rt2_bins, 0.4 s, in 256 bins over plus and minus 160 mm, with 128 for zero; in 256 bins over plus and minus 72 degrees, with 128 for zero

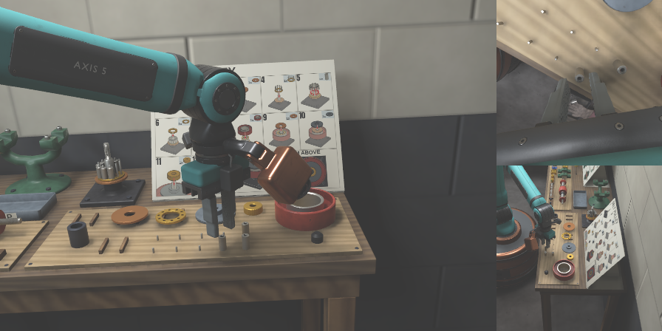R 667 -132 48, 0 0 -100, 100 -2 0, 27. Camera 195 -633 418, 69 63 -36, 66 -75 -5

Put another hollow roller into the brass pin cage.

0 129 128 119 128 128 128 191
